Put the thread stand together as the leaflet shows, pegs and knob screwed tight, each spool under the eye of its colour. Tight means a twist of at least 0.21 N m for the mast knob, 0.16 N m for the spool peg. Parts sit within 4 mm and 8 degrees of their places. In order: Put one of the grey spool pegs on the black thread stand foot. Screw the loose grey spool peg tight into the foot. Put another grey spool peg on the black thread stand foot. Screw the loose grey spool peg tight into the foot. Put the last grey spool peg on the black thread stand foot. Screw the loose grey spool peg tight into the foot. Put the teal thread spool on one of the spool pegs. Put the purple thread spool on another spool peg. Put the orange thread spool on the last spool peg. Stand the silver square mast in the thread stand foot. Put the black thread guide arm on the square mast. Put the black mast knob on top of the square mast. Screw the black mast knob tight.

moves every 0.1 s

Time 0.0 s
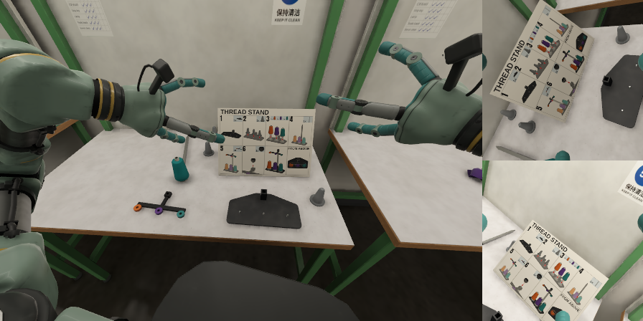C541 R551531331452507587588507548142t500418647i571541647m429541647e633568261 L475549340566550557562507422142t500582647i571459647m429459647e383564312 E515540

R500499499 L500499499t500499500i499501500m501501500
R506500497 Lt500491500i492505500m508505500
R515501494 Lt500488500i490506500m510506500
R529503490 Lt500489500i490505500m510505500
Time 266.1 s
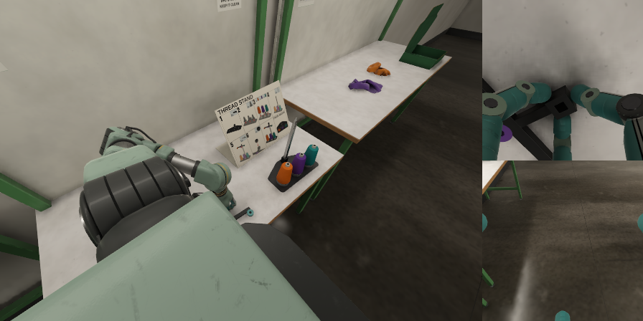C550 R658555205575534557539547421142t500418647i571541647m429541647e581533110 L479674327500600501445499583023t500517647i518490647m482489647e415590336 E550550

Lt500499500i499500500m500501500
L499501500499500500500t500492496i490506495m510506495
Lt500485491i480511488m520511488
Lt500479488i474515483m526515483
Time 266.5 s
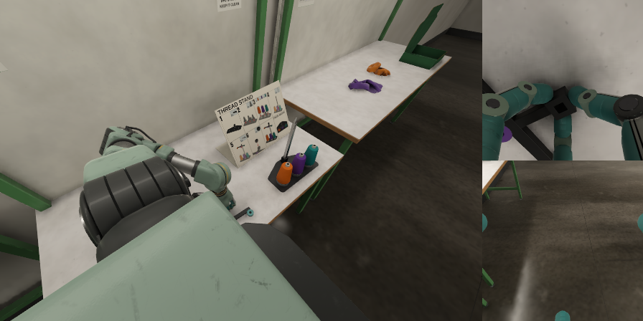C550 R658555206575534557539547421142t500418647i571541647m429541647e581533110 L479674327500600500445500583018t500514646i516491646m484491646e415589336 E550550

L499499500t500481489
L499494499t500483490i475513484m525513484
L499488500m525512484
L501477501i475512484
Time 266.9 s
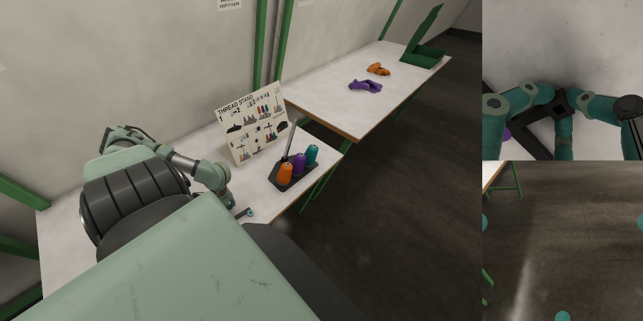C550 R658555205575534557539547421142t500418647i571541647m429541647e581533110 L479673327500600500445500583016t500512645i516492645m484492645e415589336 E550550

L503466504
L509452511
L515442517500499499500
L520435523
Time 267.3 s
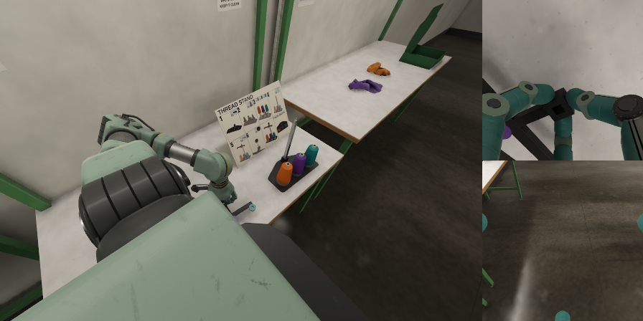C550 R658555205575534557539547421142t500418647i571541647m429541647e581533110 L482661330500600500445500583016t500512645i516492645m484492645e416581341 E550550

L522432526499499499500
L523431527t500485492m526511484
L523430527
L524430527499499499500
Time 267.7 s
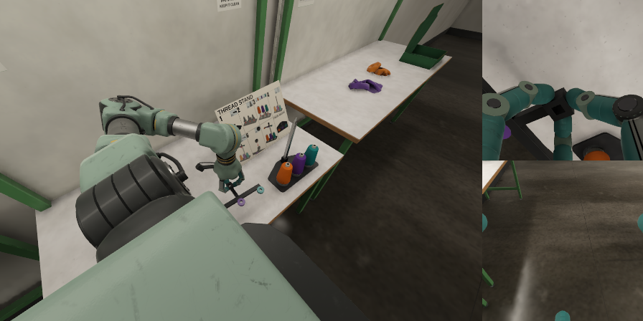C550 R658555205575534557539547421142t500418647i571541647m429541647e581533110 L489640338501600500444501583016t500512645i516492645m484491645e419572347 E550550

L523430527i474511484
L523430527498499499500
L524430527
L526432529
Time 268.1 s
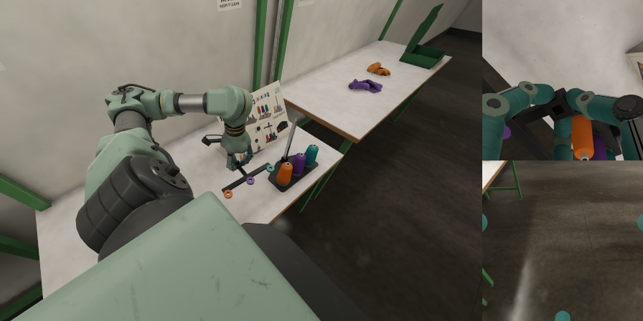C550 R658555205575534557539547421142t500418647i571541647m429541647e581533110 L496619346501600498443502582016t500512645i516492645m484491645e426568351 E550550

L529436531499499499500
L536445537
L542457543499499499500e550488520
L549472548499499499500i473511483e556485519
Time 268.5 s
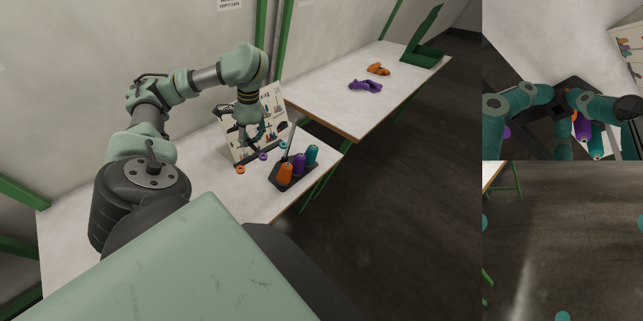C550 R658555205575534557539547421142t500418647i571541647m429541647e581533110 L507602357502600497442504581016t500512645i516492645m484491645e439565357 E550550

L552484551e557488516
L555492552500499499500m527511483e562493513
L557497552500499499500e566494510
L559499550e571497506
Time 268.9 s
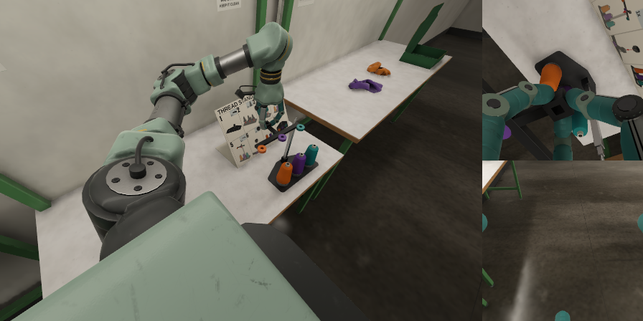C550 R658555205575534557539547421142t500418647i571541647m429541647e580533109 L524598373503600495441505581016t500512645i516491645m484491645e457562362 E550550

L560500547500499499500e575500501
L558502540501499499500
L553504532
L544506523501499499500
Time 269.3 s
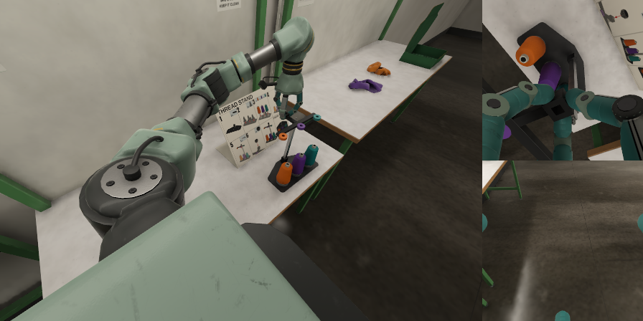C550 R658555205575534557539547421142t500418647i571541647m429541647e580533109 L542598386503600495440506580016t500512645i516491645m484491645e479562361 E550550

L534506516t500486493i472510483m527510483
L524505510
L517504507
hold
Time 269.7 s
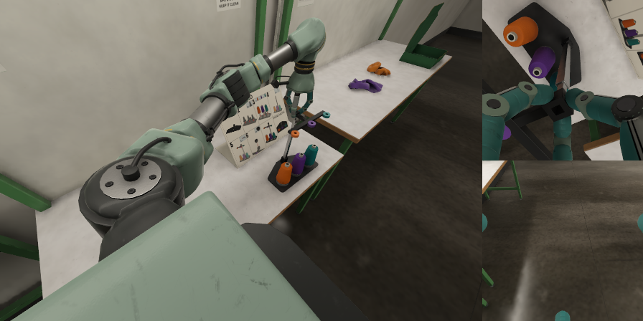C550 R657555205575534557539547421142t500418647i571541647m429541647e579533109 L551600390503600495440506580016t500511645i516491646m484491645e491562359 E550550

hold
L501499500
hold
Lt500488493i472511482m528510482
hold
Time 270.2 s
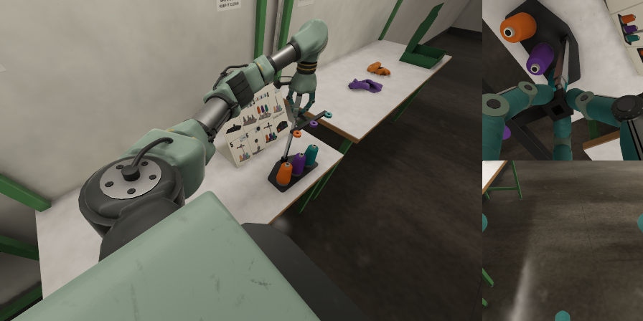C550 R657555205575534557539547421142t500418647i571541647m429541647e580533109 L553601391504600495440506580016t500511645i516491646m484491645e493562358 E550550

hold
hold
hold
L498498499
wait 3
L498500499499499499500
L498502499t500489494i472510482m528510483
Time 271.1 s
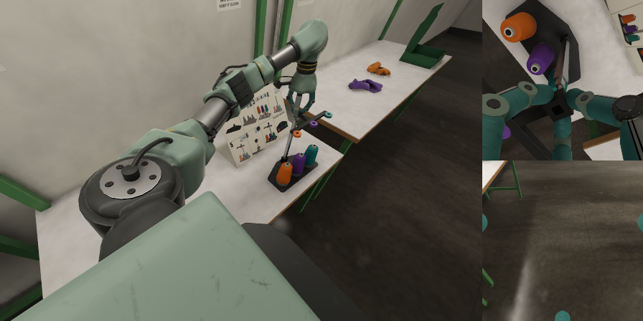C550 R657555205575534557539547421142t500418647i571541647m429541647e580533109 L553601391504600495440506580016t500511645i516491646m484491645e493562358 E550550

L497505499499498500500
L497506499499498500500
L497507498
L498507498500498500500
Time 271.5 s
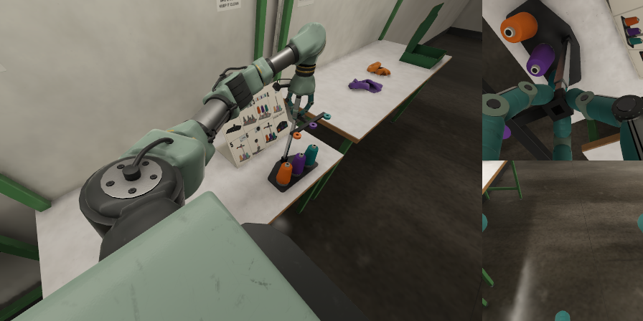C550 R657555205575534557539547421142t500418647i571541647m429541647e580533109 L553603391504600494438507578016t500511645i516491646m484491646e493563358 E550550

L498506499
L498506499500499500500i471510481m529510482
L498505500
L499505499
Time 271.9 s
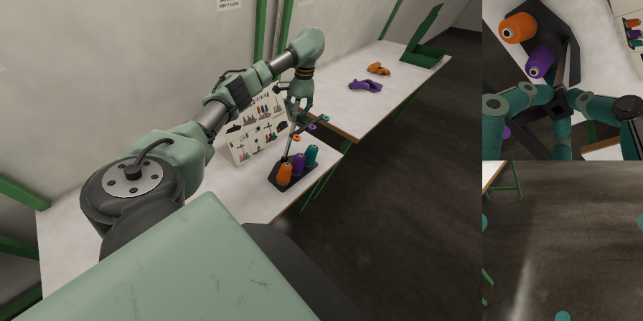C550 R657555205575534557539547421142t500418647i571541647m429541647e580533109 L552605391504600494437507578016t500511645i516491646m484490646e492565358 E550550

L499504499t500490495i471509482m528509483
L499503499
L498503499
L498502499
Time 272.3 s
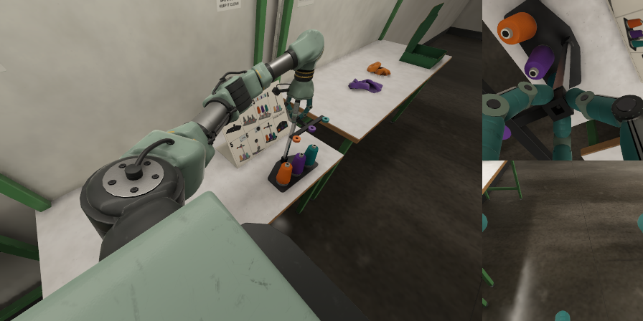C550 R657555205575534557539547421142t500418647i571541647m429541647e580533109 L553607391504600494437507578016t500512645i516491646m484490646e492566358 E550550

L498503499
L499503500
L499503500
L499503499
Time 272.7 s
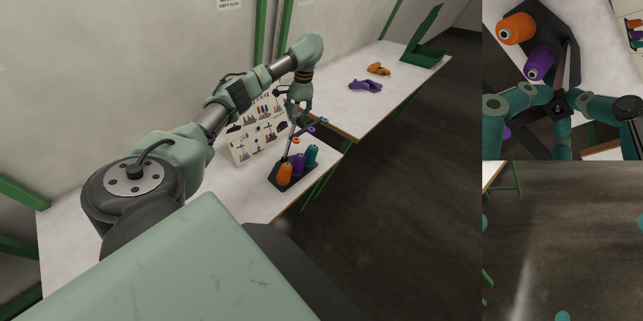C550 R657555205575534557539547421142t500418647i571541647m429541647e580533109 L553608391504600494437507578016t500512645i516491646m484490646e492566358 E550550

L499503499
L498504499
L498504499
L498503499
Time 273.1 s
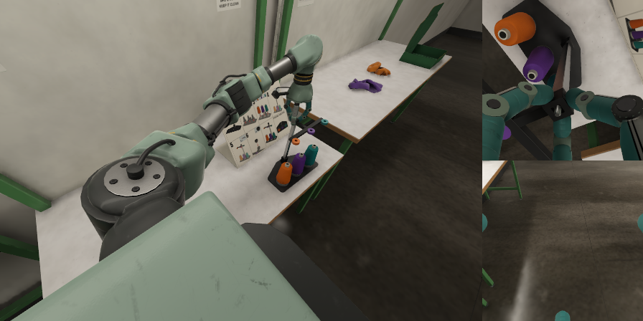C550 R657555205575534557539547421142t500418647i571541647m429541647e580533109 L553610390504600494437507578016t500512645i516491646m484490646e492567358 E550550

L498502500t500491495i471509481m529509482
hold
hold
L499499499
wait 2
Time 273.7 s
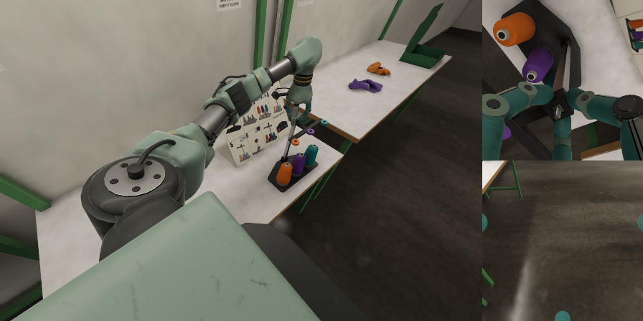C550 R657555205575534557539547421142t500418647i571541647m429541647e580533109 L553610391504600494437507578016t500512645i516491646m484490646e492568358 E550550

Lt500494498i481508490m519508490
Lt500499499i495502498m505501498
Lt500501500i501499500m499499500
Lt500502500i501499500m498499500
Lt500503500i502498500m498499500
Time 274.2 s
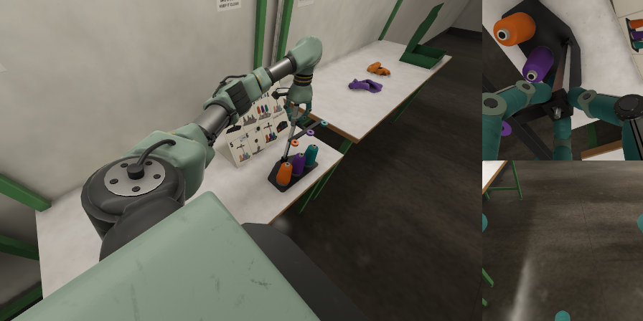C550 R657555205575534557539547421142t500418647i571541647m429541647e580533109 L553610391504600494437507578021t500514645i518490646m482489646e492568358 E550550

Lt500507500i504497500m496498500
Lt500513501i510494500m490494500
Lt500512501i507496500m493496500
Lt500508501i504498500m496498500
